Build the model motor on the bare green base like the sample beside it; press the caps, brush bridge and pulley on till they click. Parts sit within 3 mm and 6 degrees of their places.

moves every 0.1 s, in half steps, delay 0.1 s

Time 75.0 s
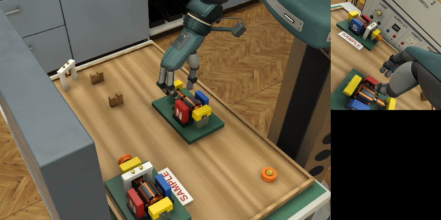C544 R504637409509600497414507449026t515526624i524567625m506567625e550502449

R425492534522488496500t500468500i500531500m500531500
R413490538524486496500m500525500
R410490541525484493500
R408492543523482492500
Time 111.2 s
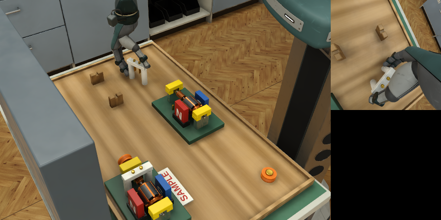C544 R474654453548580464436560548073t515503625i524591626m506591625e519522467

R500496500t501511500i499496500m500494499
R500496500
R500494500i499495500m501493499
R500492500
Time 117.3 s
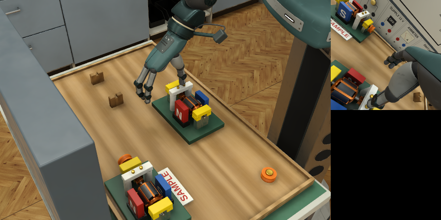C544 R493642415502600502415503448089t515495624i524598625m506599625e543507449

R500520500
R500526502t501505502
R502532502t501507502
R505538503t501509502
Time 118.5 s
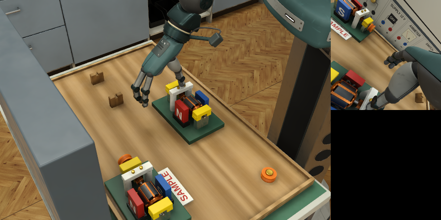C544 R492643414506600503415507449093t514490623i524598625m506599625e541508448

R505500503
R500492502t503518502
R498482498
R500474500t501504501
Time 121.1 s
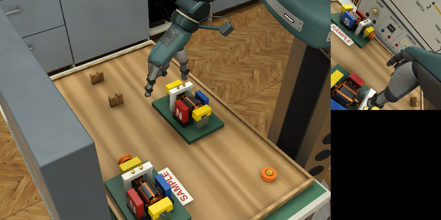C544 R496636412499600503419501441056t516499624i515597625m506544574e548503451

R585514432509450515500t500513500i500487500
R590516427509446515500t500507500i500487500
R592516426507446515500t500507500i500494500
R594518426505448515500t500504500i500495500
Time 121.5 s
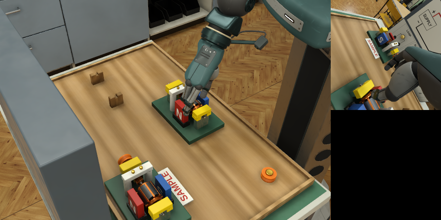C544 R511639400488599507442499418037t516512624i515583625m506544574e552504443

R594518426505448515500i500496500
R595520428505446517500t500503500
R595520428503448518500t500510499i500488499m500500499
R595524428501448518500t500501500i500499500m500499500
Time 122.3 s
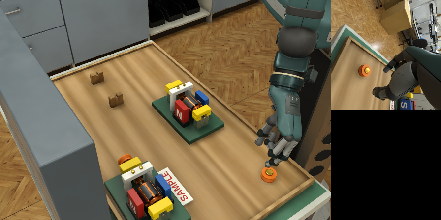C544 R548649369460591493517500401028t515517624i515576625m506543575e566513421

R517508491
R506500499500498500500
hold
hold
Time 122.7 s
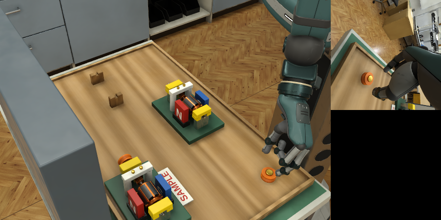C544 R551651367458590491522501403028t515516624i515576625m506543575e568515417

hold
hold
R500498500
hold
hold
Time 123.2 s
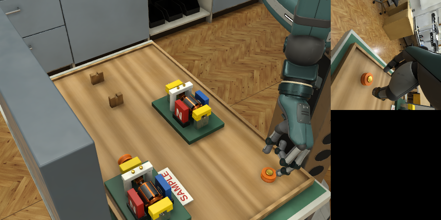C544 R551651367458590491522500403028t515516624i515576625m506543575e568515417

hold
R500518500
R500536500
R500540500
R500534500
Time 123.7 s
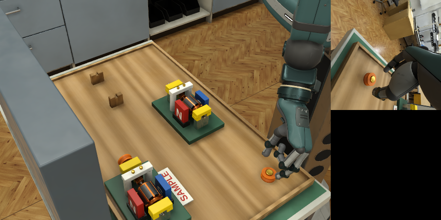C544 R551655367458590491522501403028t515516624i515577625m506543575e567518414

R500528500
R500524500
R500516502
R500506502
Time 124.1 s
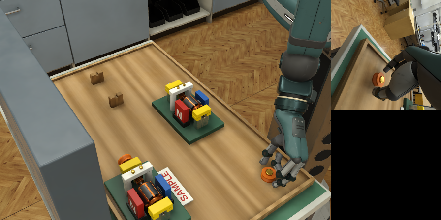C544 R551661367458590491522500403028t515516624i515577625m506543575e566524410

hold
R500500500
R500496500
R500478500
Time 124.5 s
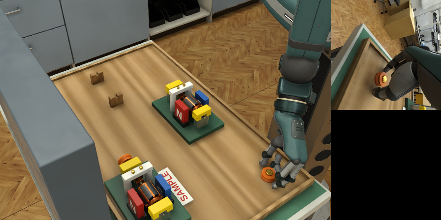C544 R551662367458590491522500403028t515516624i515577625m506543575e566525409

R500460500
R500454502
R500460500
R500478500
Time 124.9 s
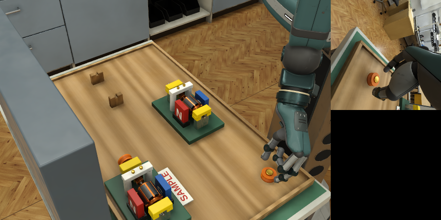C544 R551656367458590491522500403028t515516624i515577625m506543575e567519414

hold
hold
R498514500
R498528500
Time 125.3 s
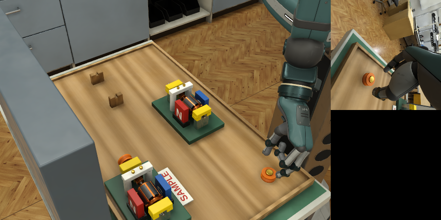C544 R551652367458590491522500403028t515516624i515577625m506543575e568517416

R500534500
R500530500
R500526502
R500524502
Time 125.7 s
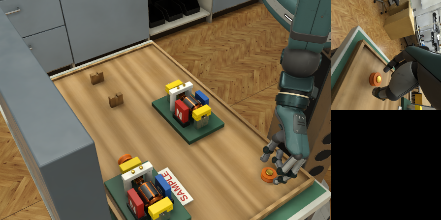C544 R551658367458590491522501403028t515516624i515577625m506543575e566522411

R500516500
hold
hold
hold
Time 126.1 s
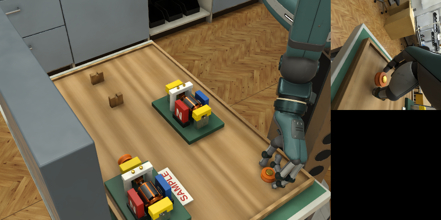C544 R551662367458590491522500403028t515516624i515576625m506543575e566525409

R500480500
R500458500i500501500
R500452502
R500460502
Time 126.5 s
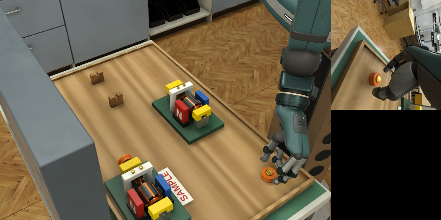C544 R551656367458590491522500403028t515516624i515577625m506543575e567521412

R500476500
hold
hold
hold
R498516500
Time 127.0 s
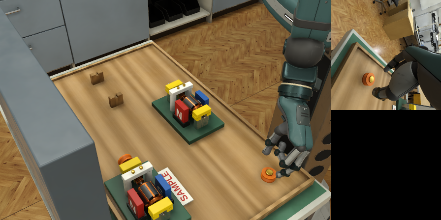C544 R551652367458590491522500403029t515516624i515577625m506543575e568516416

R498530500
R500534500
R500530500
R500526500
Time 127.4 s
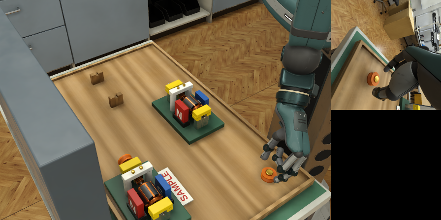C544 R551657367458590491522501403029t515516624i515577625m506543575e567521413

R500522500
R500514502
hold
hold
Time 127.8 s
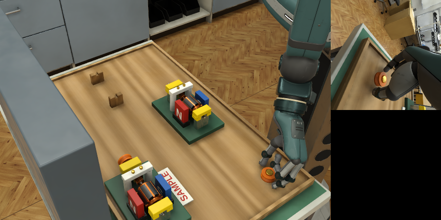C544 R551662367458590491522501403029t515516624i515577625m506543575e566525409

R500480500
R500460500
R500452502
R500458500
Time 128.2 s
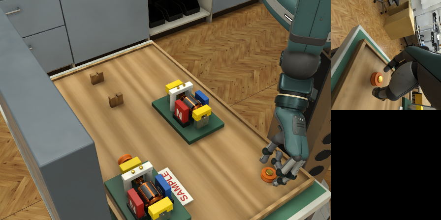C544 R551658367458590491522501403029t515516624i515577625m506543575e567521412

R500476500
hold
hold
hold
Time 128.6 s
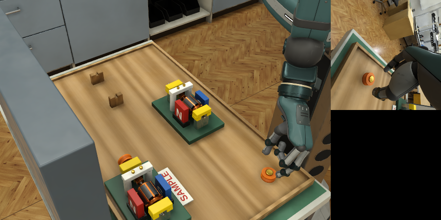C544 R551652367458590491522501403029t515516624i515577625m506543575e568516416

R500516500
R500530498
R500534498
R500530500
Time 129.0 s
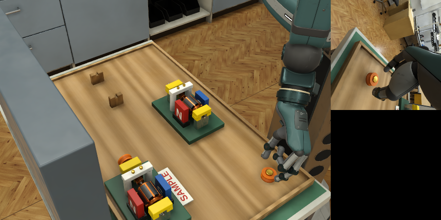C544 R551656367458590491522501403029t515516624i515577625m506543575e567519414

R500526502
R500522502
R500514502
R500506500
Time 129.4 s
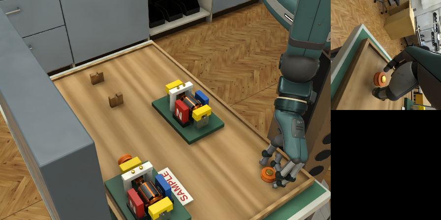C544 R551662367458590491522501403029t515516624i515577625m506543575e566524410

hold
hold
Rt500505500i500496500
hold
Rt500505500i500496500
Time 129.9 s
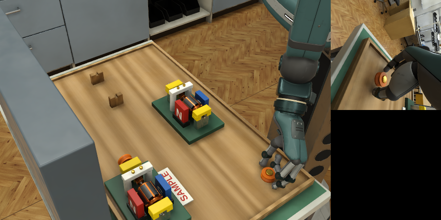C544 R551662367458590491522500403028t515517624i515577625m506543575e566525409

Rt500504500i500496500
Rt500504500i500496500
Rt500504500i500496500
Rt500504500i500495500
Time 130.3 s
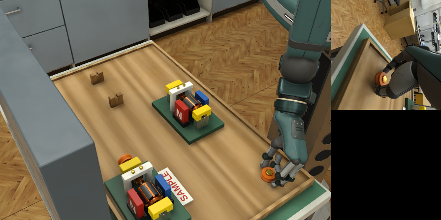C544 R551662367458590491522500403020t515522624i515572625m506543575e566525409

Rt500504500i500495500
Rt500505500i500495500
Rt500505500i500495500
Rt500501500i500498500
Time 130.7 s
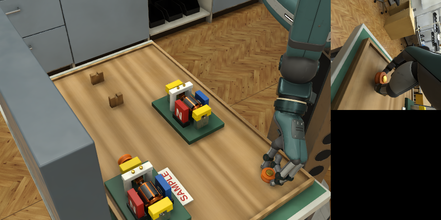C544 R551662367458590491522500403015t515526625i515569626m506543575e566525409

Rt501505498i501494498m500500499
Rt501509497i502489497m500500497
Rt501512497i502487497
R498494500t501507498i501492498m500500497
R496470503500502500500t500504499i500495499m500500497
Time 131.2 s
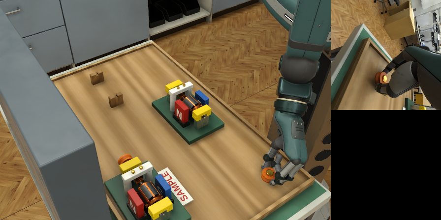C544 R551662367458590491522500403013t515527624i516567625m506544572e566525409

R489440506500506498500m500500497
R469424518499516494500m500500497
R447422530499526492500m500500497
R428434542498532490500t500506499m500500497
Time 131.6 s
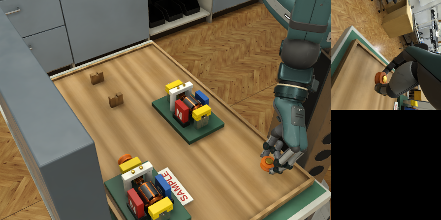C544 R549653368459591492519500402014t515526624i515567625m506544569e566516418

R418450552500538488500t501507499i501494499
R413464560500540488500t501508498i501493498m500500497
R411472567498540490500t501509498i501491498
R414480573498540490500t500510498i501490498m500501498
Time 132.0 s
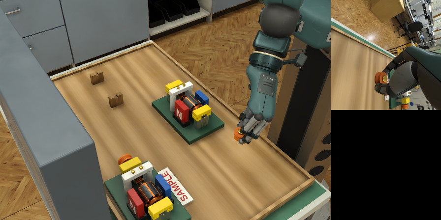C544 R532640379467594501490498401014t515527624i515567625m506544566e562506432

R417486578498540490500t501511497i502489497m500501498
R417490582499540492500
R422496587499540492500
R427500593497540494500i501489497
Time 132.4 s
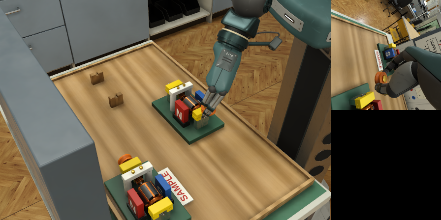C544 R516636395476597508461498408013t515527624i516567625m507545563e557502442

R432504598497540494500
R437508601497540494500
R443514602497540494500
R452526602497540492500
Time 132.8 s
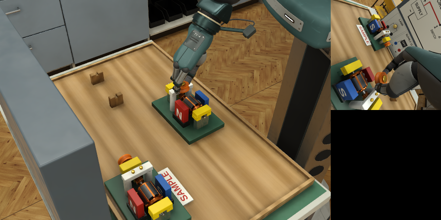C544 R503637415484598511436498424014t515527624i515567625m507545563e551502450

R461536599497538494500
R472544572497526496500
R483546542500514498500
R491530520500506500500t501509498i501491498
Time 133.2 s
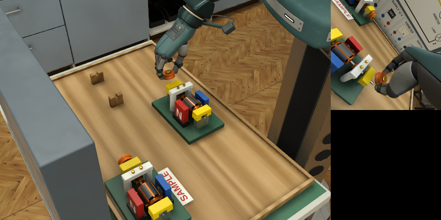C544 R496644433492599512418500443014t515527624i515567625m507545563e541506455

Rt501506499i501495499
Rt500504499i500496499m500500501
Rm500500502
R500502502
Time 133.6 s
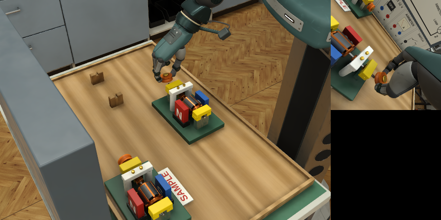C544 R495647435492599512417500445014t515527624i515567625m507545563e537509455

R500504502m500500502
R502506502
R502508500
R500512500
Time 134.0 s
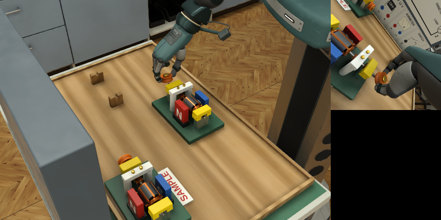C544 R495648436492599512417500445014t515526624i515567625m507545565e536509455

R500516500
R500520500
R500520500
R502516498
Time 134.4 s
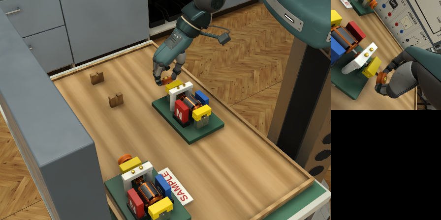C544 R495652436492599512417500445014t515526624i515567625m507545565e533512453

R503510495
R505506493
R505504493498500498500
R503500493
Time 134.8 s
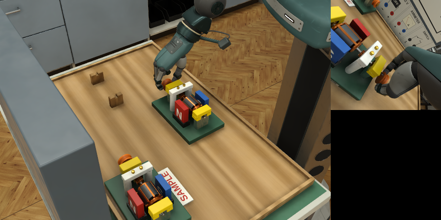C544 R496654435492599512417500445014t515526624i515567625m507545565e531514452

hold
hold
R499496504t501506499i501494499
R496494509502500502500t501507499i501493499m500500499
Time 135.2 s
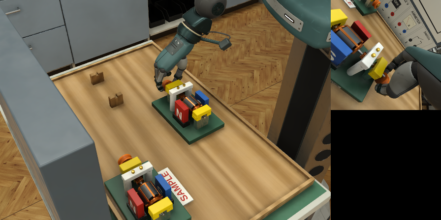C544 R496654434493599511417500445014t515526624i515567625m507545565e531514451

R494490509t501506499i501494499
R495488507t501505499i501495499
R499492504m500500501
hold
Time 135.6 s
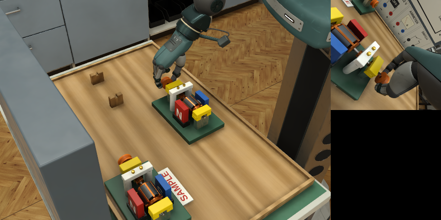C544 R495653435492599512417500445014t515527624i515567625m507545565e532513453

hold
R500498498502498500500
R502498498502494502500
R503498495
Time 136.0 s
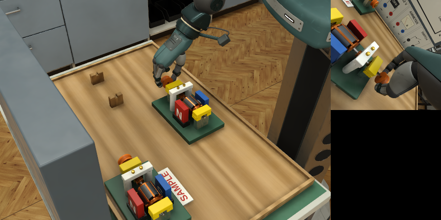C544 R495652435492599513417500444014t515526624i515567625m507545565e533512453

R505500493500498500500
R504500491
R505500493498500498500
R505500495
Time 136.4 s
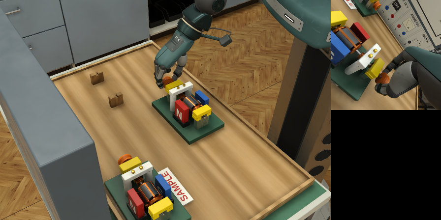C544 R496652434491599513418500442014t515526624i515567625m507545565e533512452

Rt502507499i501493499
R502500498t502508499i501492498m500500499
Rt502509499i501491498m500500498
R500500500t502511498i501489497
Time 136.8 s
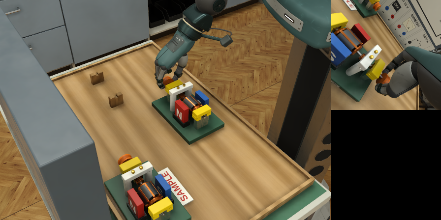C544 R496652434492599512418500443014t514527624i515567625m507545565e533512452

R498500502500502500500i502489497
R495502505t502513497i502488497
R494502503500502500500t502511498i502490498m500501499
R498500500t501507499i501493499
